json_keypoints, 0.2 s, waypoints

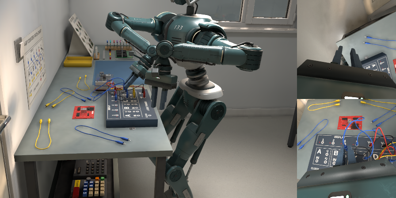R 373 36 133, 67 -1 -74, 1 -100 3, 9. L 385 434 185, 12 9 -99, 57 -82 -1, 26. Base. Camera 845 1412 628, -37 -86 -36, -92 38 4
{"right": {"points": [292.1, 37.6, 221.5, 372.8, 51.0, 132.5, 373.2, 21.7, 133.2]}, "left": {"points": [370.1, 423.1, 303.5, 397.5, 415.6, 184.7, 371.5, 453.2, 185.1]}, "base": [0.0, 0.0, 0.000]}

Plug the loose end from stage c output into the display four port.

{"right": {"points": [313.0, 43.2, 176.8, 398.4, 50.6, 92.3, 398.1, 30.6, 92.6]}, "left": {"points": [370.2, 422.6, 303.6, 397.6, 415.1, 184.8, 371.6, 452.6, 185.2]}, "base": [-0.1, 0.0, 0.000]}
